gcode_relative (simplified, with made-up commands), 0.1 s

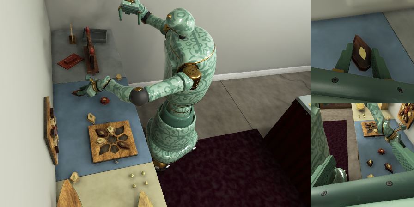R 396 -229 387, 0 92 -40, 97 10 23, 110. L 700 75 76, 77 -29 -57, -36 -93 0, 35. Base. Camera 550 1148 1161, -20 -65 -73, -98 14 14

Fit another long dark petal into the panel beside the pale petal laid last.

T2 G91 G1 X-8.7 Y22.3 Z1.9 A0.0 B0.0 C3.0 S24.9
